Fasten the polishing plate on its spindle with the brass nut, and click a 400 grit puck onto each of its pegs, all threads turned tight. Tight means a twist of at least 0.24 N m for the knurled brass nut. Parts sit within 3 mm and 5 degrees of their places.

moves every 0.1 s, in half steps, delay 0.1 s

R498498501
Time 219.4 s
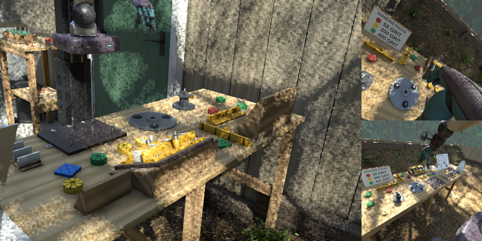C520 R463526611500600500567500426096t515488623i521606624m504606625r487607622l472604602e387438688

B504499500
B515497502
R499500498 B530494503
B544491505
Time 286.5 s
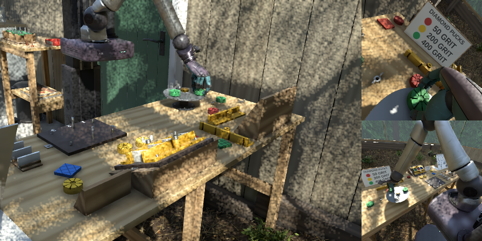C520 R528594624500600500581500442042t515518624i523574625m506575625r490543556l478542551e460466633

hold
hold
R496494499t501523495i499488498m500488497
Rt500499500i500499500m500499500
Rt500498500i500502500m500502500
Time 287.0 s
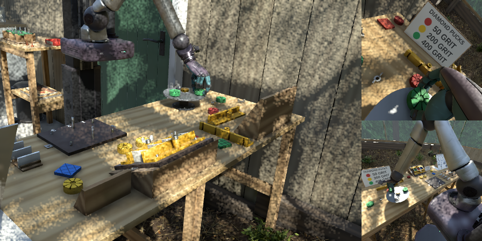C520 R528594624500600499581499442042t516519624i523575625m506575625r490543556l478542551e459466633

R496492501t500497500i500504500m500504500
R498478501t500489499i499510500m500510500r500499502l500499501
R501464504t500481499i499522499m500520499r500499504l501497503
R517454521500494500500t499486500i500515500m500514500l501498505
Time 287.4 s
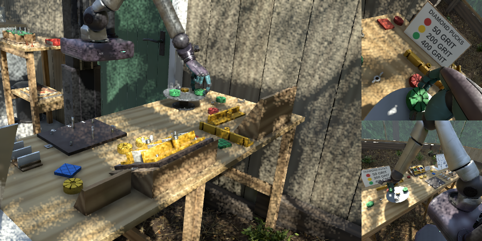C520 R527593624500600500581500442053t516513624i524580626m506581625r490542557l478541551e459465634

R537456542500488500500i500505500m500506500r500499506
R559474567500480500500t499500500m500499500r500499505l500500502
R574496583500474500500t500501500r500499505l500500502
R584516592500472500500r500500502
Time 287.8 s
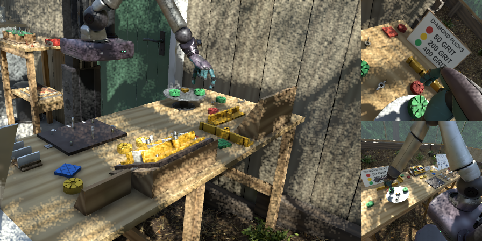C520 R532587629500600500584500446080t515499624i523594626m507594625r490541563l479539556e458462638

R585528594500472500500r500500502l501500502
R582534591500474498500r500500501
R579536588500474498500l500500502
R572536582500476498500
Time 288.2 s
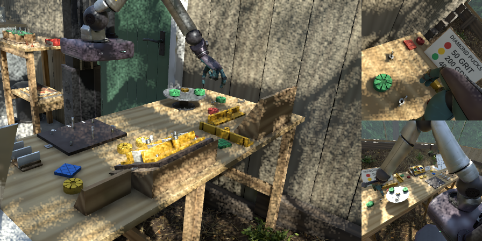C520 R545590644500600500591500459079t515500624i523593626m506594625r490540566l479539558e465469642

R564538572500478500500l500500501
R548536556500484498500
R532534537500488498500
R515522520
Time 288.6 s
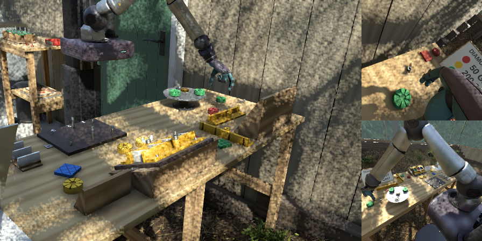C520 R556597655500600500596500470079t515500624i523593626m506594625r490540566l478539559e473478644

R506512510
hold
R498500500500500500500
hold
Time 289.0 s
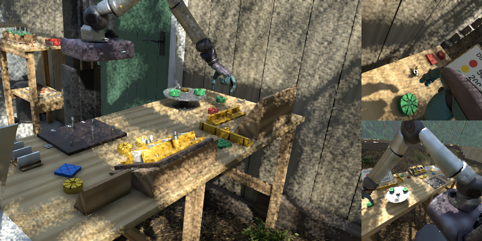C520 R559600658500600500596500473079t515500624i523593626m506594625r490540566l478539559e475481645

hold
hold
R498512501t500506500i501497500m500495500
R498530501
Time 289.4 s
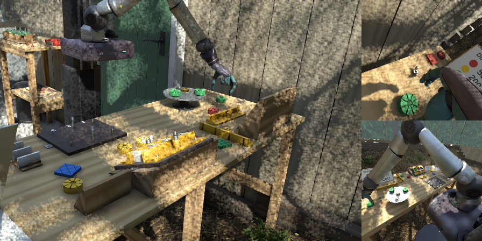C520 R559600658500600500596500473079t515500624i523593626m506594625r490540566l478539559e475481645

R498550501t500506500i500497500m500495500
R498560501t500505500i500497500m500495500
R498556501t500505500i500497500m500495500
R498544501t500505500i500497500m500495500
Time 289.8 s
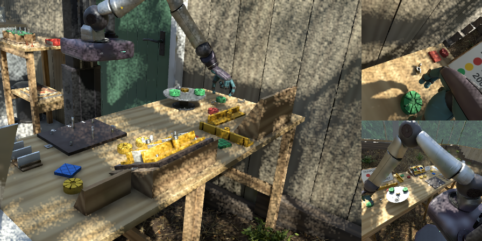C520 R559606658500600500596500473067t515507624i524589626m506587625r490540566l478539559e478486646

R496528499t500505500i500496500m500495500
Rt500504500m500495500
Rt500504500i500496500m500495500
Rt500504500i500496500m500495500
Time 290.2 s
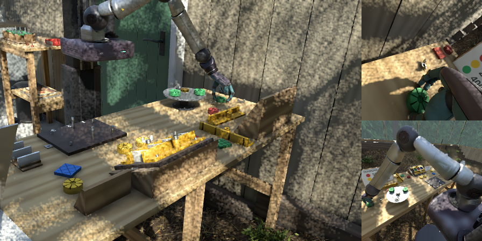C520 R559612658500600500596500473055t515513624i524585626m506581625r490540566l478539559e480490647

Rt500504500i500496500m500495500
Ri500495500m500495500
Rt500499500i500495500m500501500
Ri500495500m500501500
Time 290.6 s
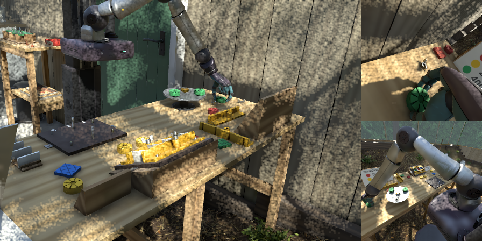C520 R559612658500600500596500473048t515515624i524580626m506576626r490540566l478539559e480490647

Rt500499500i500494500
Ri500494500
Rt500507499i500496499m500496499
Rt502526495i499490497m500488496r500500497l501500498
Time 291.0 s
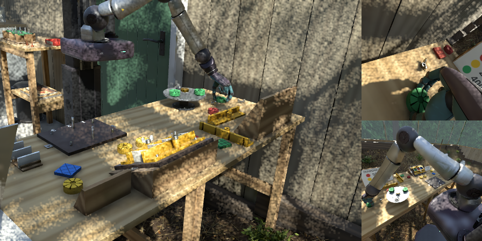C520 R559612658500600500596500473047t515513624i524574626m506577626r490540566l478539559e480490647

Rt504541488i498482495m499482494
Rt505543485i497479494m499481493r500500497l501501497
R498488500t505543485i497477494m499479493r500500497
R498472500r500500497l501500498
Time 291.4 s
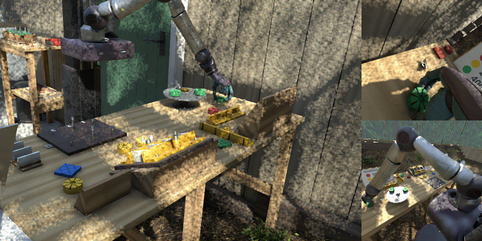C520 R559612658500600500596500473042t515518624i524574625m506575625r490540564l479539557e480490647

R494446500i497476493r500500497l500500498
R486420498t503536489i498480495m500483495r500500497l500500498
R465400493t503531491i498483496m501486496l500500498
R436396484t503533490i498482495m501484495r500501497l500501498
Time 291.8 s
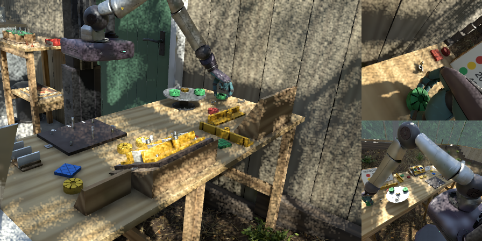C520 R558606658500600500596500473041t515517624i524573625m505574625r490540560l479540554e478485646

R405408476500498500500t504538488i497480495m500482494l500501498
R382430470t504542485i497478494m499480493
R364454465500496500500t505543484i497477494m499479493r500501499l500501499
R357474463i497477493e425438446
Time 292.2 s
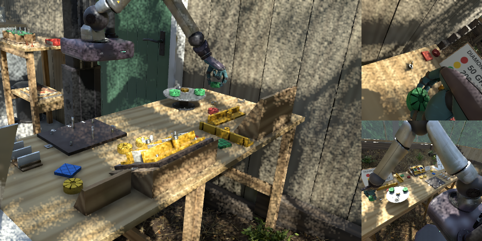C520 R547591655501600500596499474041t515517624i524573625m506574625r490541557l478541552e467470644

R355488463r499501499e429454432
R359494464e433466429
R368500468501496502500e438474435
R377502471
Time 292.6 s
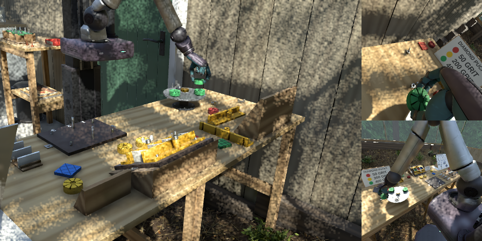C520 R525588649501600500597499475041t515518624i524573625m506574625r490542556l478542551e455461635

R397510476
R422516482500498500500
R447518489
hold
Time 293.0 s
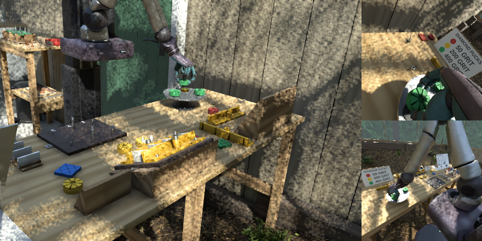C520 R508589645500600500597500476041t515518624i524573625m506574625r490542556l478542551e448459626

hold
hold
hold
hold
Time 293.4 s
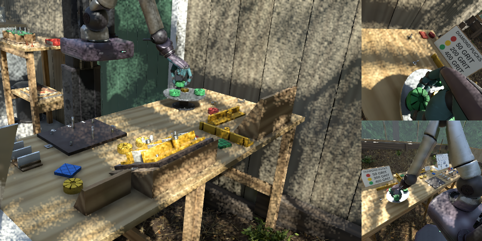C520 R505591644500600500597500477041t515518624i524573625m506574625r490542556l478542551e447460623

R496506499t504535489i497480495m500483494r500501499l500501499
R496510499t503531492i497483496m500485496
R496516499t503531491m500485495
R496514499
R496510499
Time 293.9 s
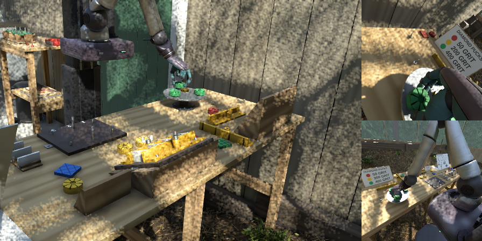C520 R505593644500600500597500477042t515517624i523574626m506575625r490543556l478543550e448462622

R496506499
hold
Rt503533490i498481495m500484495
Rt503537488i498479494m500482494
Rt504541486i498477494m500480493
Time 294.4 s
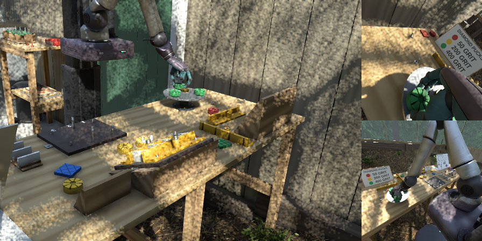C520 R505594644500600500597500477042t515517624i523574626m506574625r490543556l478543550e449463621

R498502500t504543484i497476493m500479492
R498512501
R498522501
R496532501
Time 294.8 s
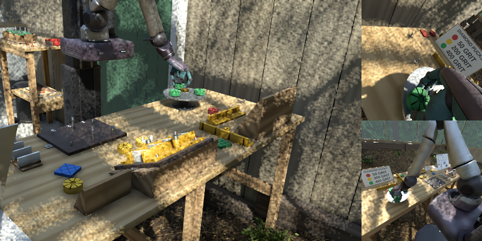C520 R505594644500600500597500477041t515517624i524573625m506574625r490543556l478543550e449463621

R496538499
R496538499
R494534499i498478494m500481494
R494520500
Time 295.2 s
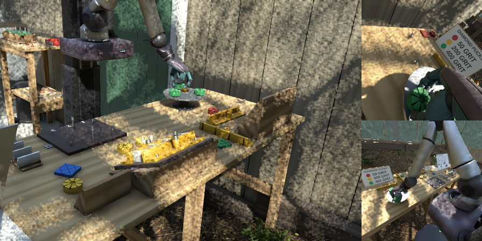C520 R505595644501600499597499477041t515516624i523572625m506573623r490543556l478543550e451465620

R494506500
R494494500
R494488500
R494488500
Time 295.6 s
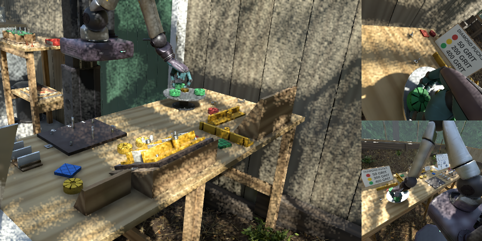C520 R505595644501600499597499476041t515516624i524572625m506572623r490543556l478543550e450464621

hold
hold
Rm499480493
hold
hold
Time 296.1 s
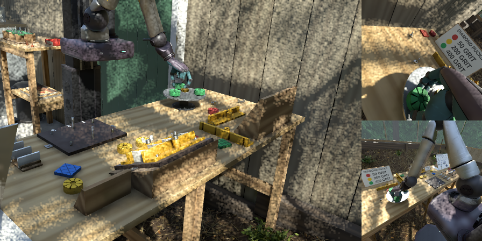C520 R505595644501600500597499477041t515517624i524573625m506574624r490543556l478543550e450464621

R496494501t501523495i499488497m500489497
Rt500499500i500499500m501500500
Rt500498500i500502500m500502500
R496492501t500496500i500504500m500504500
R498480501t500490499i499509499m500509500r500499502l500499502
R496462501t500481499i499523499m500523500r501497503
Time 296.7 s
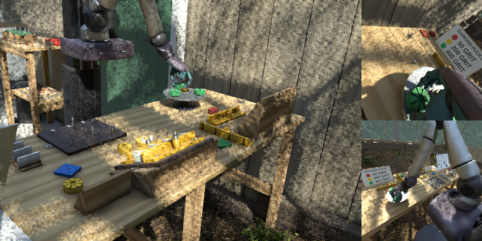C520 R504594644500600500597500477048t516514624i525577626m506577625r490543556l478543550e449463621

R483438502t500482500m500521501r500498506l500498503
R466418504t500489500i500512500m500512500r500499504l501498505
R446402509t500497500m500502500l501499503
R434396510r500500502l501498503
